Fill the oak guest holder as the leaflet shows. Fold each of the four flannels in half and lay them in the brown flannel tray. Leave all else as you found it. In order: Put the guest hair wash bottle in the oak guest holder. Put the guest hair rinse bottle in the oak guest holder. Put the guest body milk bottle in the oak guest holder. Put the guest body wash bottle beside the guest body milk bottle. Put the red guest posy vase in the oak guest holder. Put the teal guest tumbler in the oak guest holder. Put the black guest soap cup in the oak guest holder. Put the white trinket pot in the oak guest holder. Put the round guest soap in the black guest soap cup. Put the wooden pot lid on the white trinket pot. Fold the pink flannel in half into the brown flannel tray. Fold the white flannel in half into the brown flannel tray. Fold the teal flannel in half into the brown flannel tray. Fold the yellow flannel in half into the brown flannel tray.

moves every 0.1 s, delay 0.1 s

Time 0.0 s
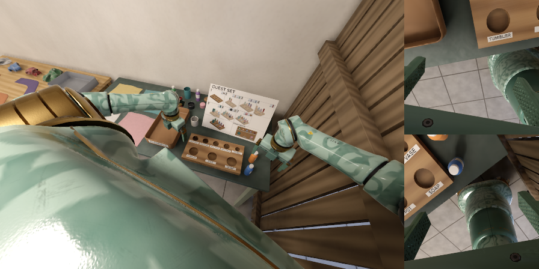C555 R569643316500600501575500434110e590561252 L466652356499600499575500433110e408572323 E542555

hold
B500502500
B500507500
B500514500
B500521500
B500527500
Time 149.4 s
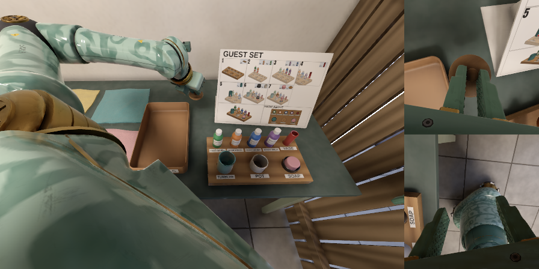C555 R611587257500600499535499406059e622529186 L494592362525584548589499455014e409535334 E542555

L534497470499499500500
L538497471
L540497471500499500500e557483519
L541497471e561482514
L542497471e563484508
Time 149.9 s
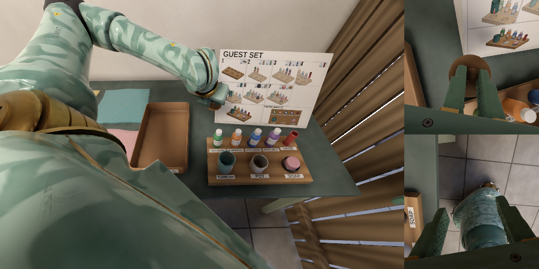C555 R611588257500600499535499406059e622529186 L510591348523585548590500456014e434528345 E542555

L540498470e561485502
L536499469499499499500
L533500465
L530502462
L529503459500500500500
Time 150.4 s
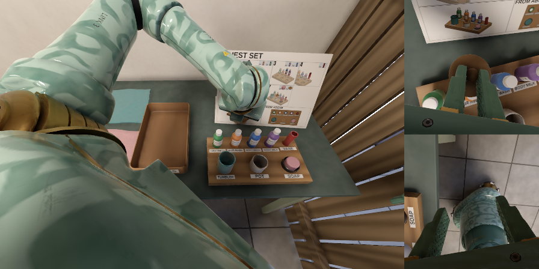C555 R612588258500600499535499406059e622529187 L533590331522585548591500458014e466521346 E542555

L528505457
L526508457500499500500
L522510461
L515511472
L509512483
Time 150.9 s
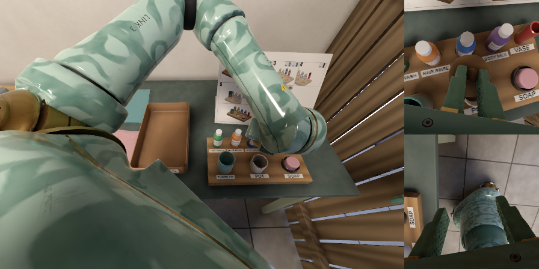C555 R612588258500600499535499406059e622529187 L546593311521584549591501459014e495518334 E542555

L504515491
L501519495
L500521497
L500520498
L500516499
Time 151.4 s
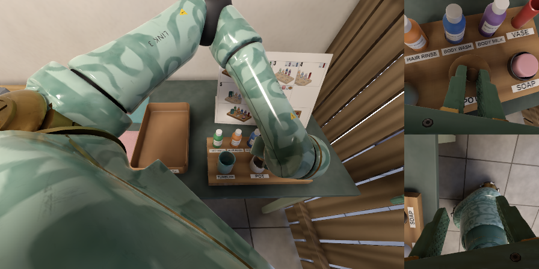C555 R612588258500600499535499406059e622529186 L550602304522584549591500459014e502524330 E542555

L500512499
L500506499
hold
hold
hold
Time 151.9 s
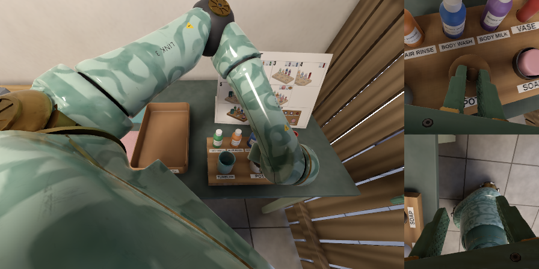C555 R612588258500600499535499406059e622529186 L550609304522584549591500459014e503528330 E542555

L498500499
L498501499
L499503499
L499505500e499508503
L500505500e500508502
L500505500
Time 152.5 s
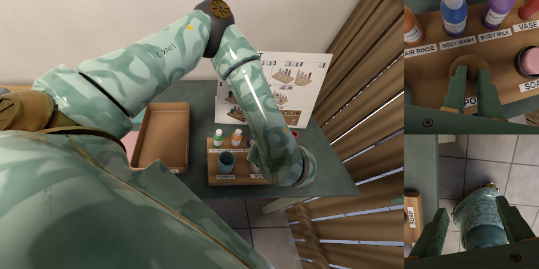C555 R612588258500600499535499406059e622529186 L549610303522585549591500459014e503529330 E542555

L500504500
L499505499
hold
L500504501
hold
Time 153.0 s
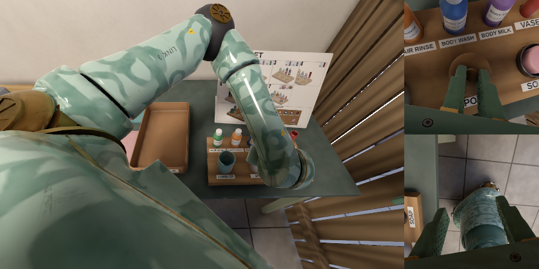C555 R611587257500600499535499406059e622529186 L549611303522584549591500459014e504530330 E542555

hold
L499501501499500500521
L499500501
L500499501
hold
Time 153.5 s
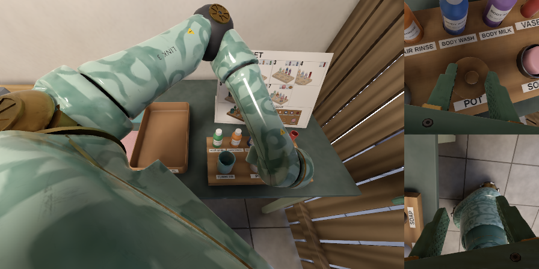C555 R611587257500600499535499406059e622529186 L549611303522585549591500459036e503530330 E542555

hold
hold
hold
L498490496499500501503
L497480492498500501504
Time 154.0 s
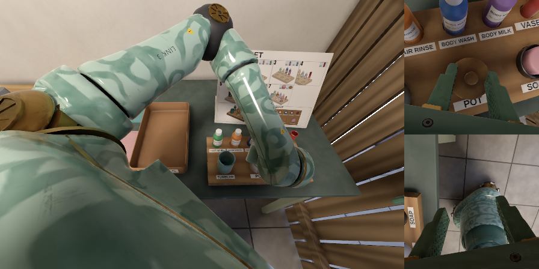C555 R611587257500600499535499406059e622529186 L549611303522585548591500459036e503530330 E542555

L496472491496500502500
L494470493494500503500
L488473502493498503500
L480477512492497503504
L472481524491495504500
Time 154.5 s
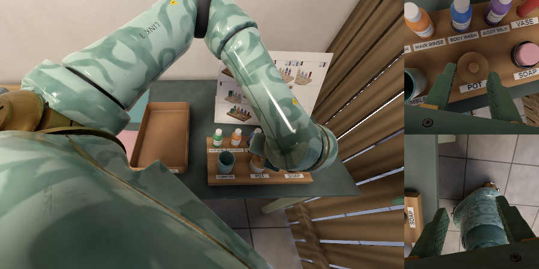C555 R611587257500600499535499406059e622529186 L546598300518589541592500460040e498520332 E542555

L466483531490494505500e444496527
L462486534490494504500e439502524
L461488533490494504500e436505520
L462492531491495504500
L463493530492497503504
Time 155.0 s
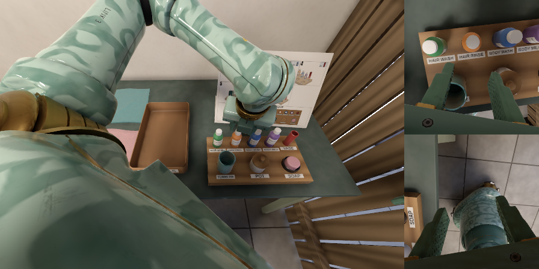C555 R611588257500600499535499406059e622529186 L527589317508597524595500470044e469519345 E542555

L460495529492497503500
L458495530492497503500
L457496529492498503500
L459496528492498503500
L463497525493498503500
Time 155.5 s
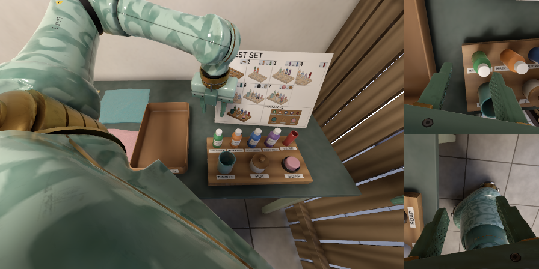C555 R611588257500600499535499406059e622529186 L508587331504599510596499473048e437524345 E542555

L468498521494499503503
L476498516496499503500
L484498510498499502500
L492499505
hold
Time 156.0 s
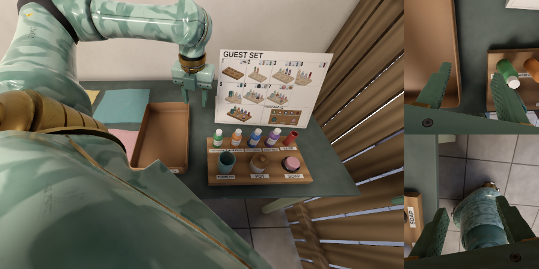C555 R612588257500600499535499406059e622529186 L493585341500600500597500476051e421528340 E542555

L500500500
hold
hold
hold
B499501501
B497504504
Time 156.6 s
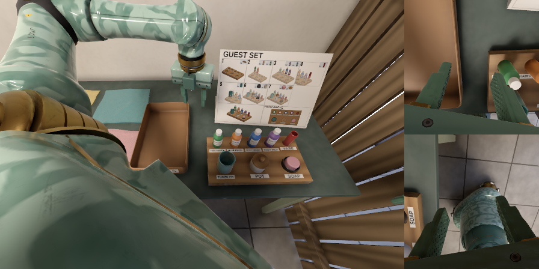C555 R611588257500600499535499406059e622529186 L493586341500600501597500476051e421528340 E542555

B493508509
B488513514
B484517518
B481522522
B478525526
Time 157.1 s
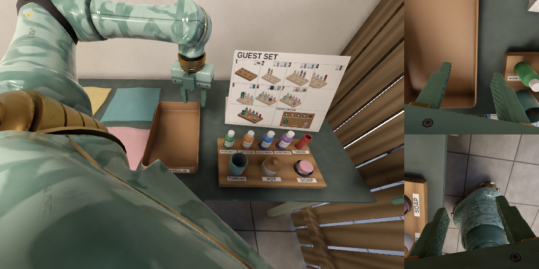C555 R611588257500600499535499406059e623529185 L493585341500600501597500476051e423528341 E542555

B474528529
B471531532
B469534536
B467536538
B465537540
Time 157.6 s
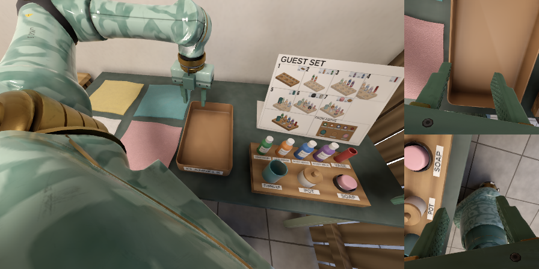C555 R611588257500600499535499406059e624529184 L493585341500600501597500476051e425528341 E542555

B464539541
B464539542
B463540542
B463539541
B465538540
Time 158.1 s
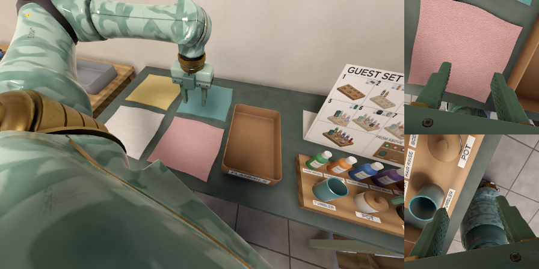C555 R611588257500600499535499406059e622529186 L493586341500600501597500476051e420528340 E542555

B466537539
B468535537
B470533534
B472530532
B475527528
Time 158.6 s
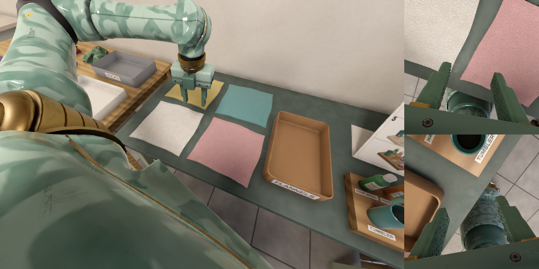C555 R612588257500600499535499406059e624529185 L493586341500600501597500476051e424528341 E542555

B479523525
B483519520
B486515516
B490512512
B494507507
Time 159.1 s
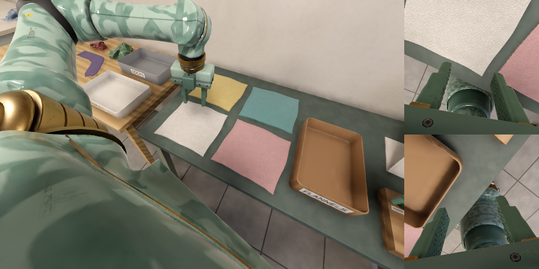C555 R612588257500600499535499406059e623529186 L493586341500600501597500476051e422528340 E542555

hold
hold
hold
hold
hold
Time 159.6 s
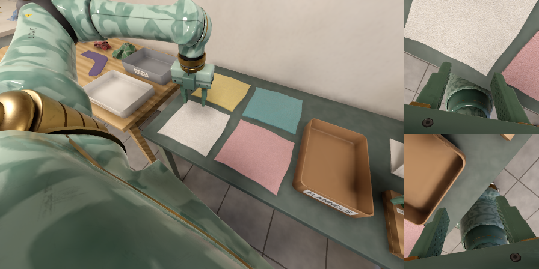C555 R611588257500600499535499406059e622529186 L493585341500600501597500476051e420528340 E542555

hold
hold
E496500
E476497
E446494
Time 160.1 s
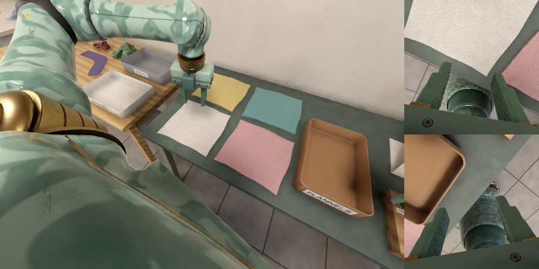C555 R611588258500600499536499407059e622529187 L492586341500600501597500477051e420528340 E541555

E417490
E405489
E414490
E443494
hold
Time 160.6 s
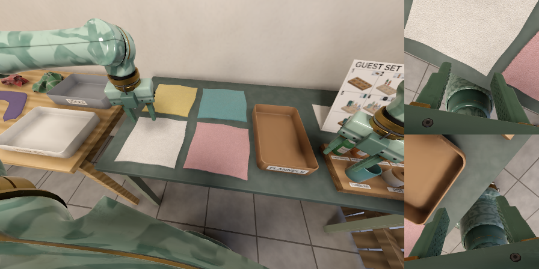C553 R594589296500600499567499426059e630530234 L452586330500600501599500513051e386529303 E520552

hold
hold
hold
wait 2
R495500500500499500500 L504501503500501500500
R488501501501497501500 L510503507500502500500
